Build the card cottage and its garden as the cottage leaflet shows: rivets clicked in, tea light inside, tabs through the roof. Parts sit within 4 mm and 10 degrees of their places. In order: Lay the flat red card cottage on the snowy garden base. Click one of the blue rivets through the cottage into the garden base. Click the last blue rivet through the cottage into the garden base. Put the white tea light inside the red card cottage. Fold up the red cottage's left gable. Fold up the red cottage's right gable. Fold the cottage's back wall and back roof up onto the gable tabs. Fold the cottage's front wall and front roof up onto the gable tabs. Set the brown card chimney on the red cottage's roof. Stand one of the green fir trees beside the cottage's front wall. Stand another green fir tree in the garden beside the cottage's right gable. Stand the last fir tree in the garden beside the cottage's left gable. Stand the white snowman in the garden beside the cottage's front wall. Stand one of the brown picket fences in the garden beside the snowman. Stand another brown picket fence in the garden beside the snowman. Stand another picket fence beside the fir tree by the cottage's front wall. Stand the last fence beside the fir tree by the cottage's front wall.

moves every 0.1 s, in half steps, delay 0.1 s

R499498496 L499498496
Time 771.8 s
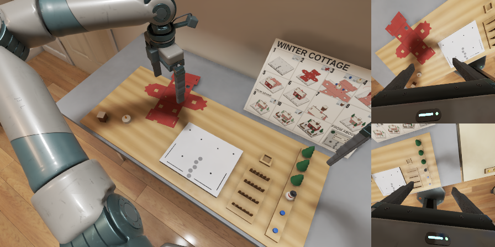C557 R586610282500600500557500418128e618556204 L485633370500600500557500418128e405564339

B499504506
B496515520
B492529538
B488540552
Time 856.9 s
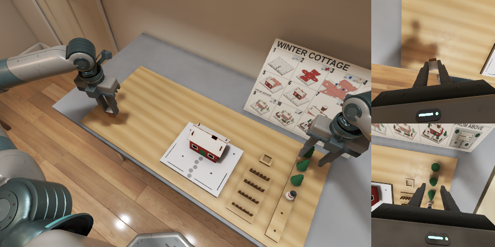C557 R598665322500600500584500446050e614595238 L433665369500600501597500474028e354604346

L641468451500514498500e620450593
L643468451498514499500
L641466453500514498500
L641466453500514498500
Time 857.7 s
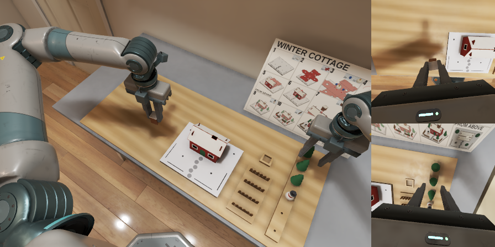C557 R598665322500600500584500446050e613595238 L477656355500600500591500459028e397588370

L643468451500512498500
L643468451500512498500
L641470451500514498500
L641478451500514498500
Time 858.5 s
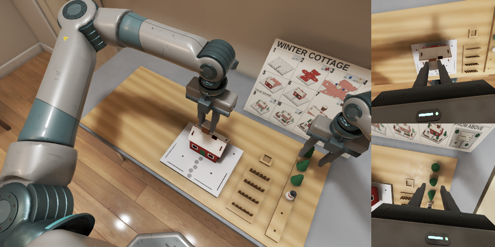C557 R598665322500600500584500446050e613595238 L519650341499600500585500447028e442580372

hold
hold
L501500498
hold
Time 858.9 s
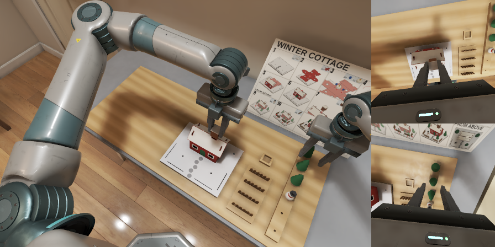C557 R598665322500600500584500446050e613595238 L523652340501600500584500446028e444581372

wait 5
L498498499
hold
hold
L496502499494500493500e479506505
L494506499489500486500
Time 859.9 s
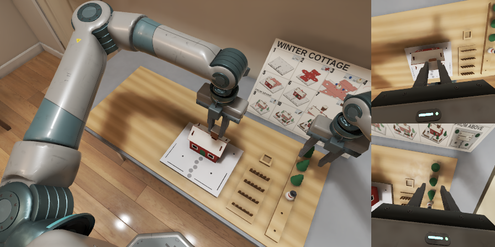C557 R598665322500600500584500446050e613595238 L523652340501600500584500446028e444581372

L492508500485500479500
L492508500484500475500
L496506499487500480500
L498506499
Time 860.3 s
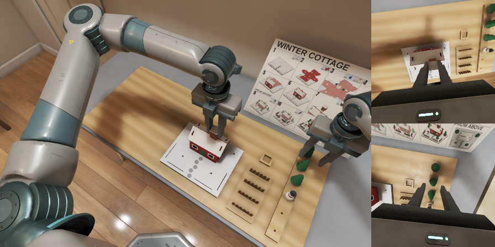C557 R598665322500600500584500446050e614595238 L522654340511599493583487446028e434585374

L498504499
L496502501
L496500501502500501500
L496500501503500503500
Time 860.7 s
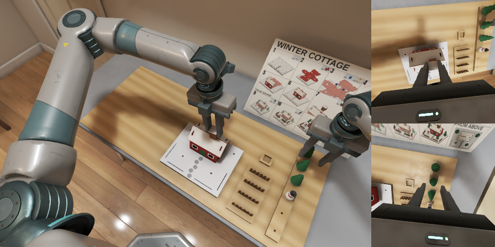C557 R598665322500600500584500446050e614595238 L522654340514598490583483447028e432587375

L498502499507500511500
L501504496512500518500
L503508495516500523500
L505510495516500523500
